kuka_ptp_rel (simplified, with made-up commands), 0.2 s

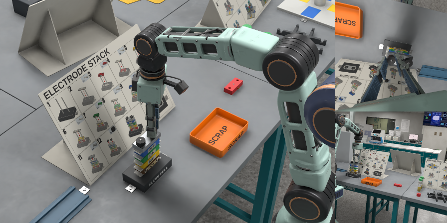R joints -8 12 -5 97 2 71 157, 480 27 165, 0 1 -100, -43 90 1, 25. Torso joints 255. Base. Camera -180 880 1182, 43 -61 -67, -81 -59 1

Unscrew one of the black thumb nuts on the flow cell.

PTP_REL {A1 1.03, A2 0.12, A3 1.09, A4 -0.16, A5 -0.15, A6 0.14, A7 -9.69}
GRIP(15.9)
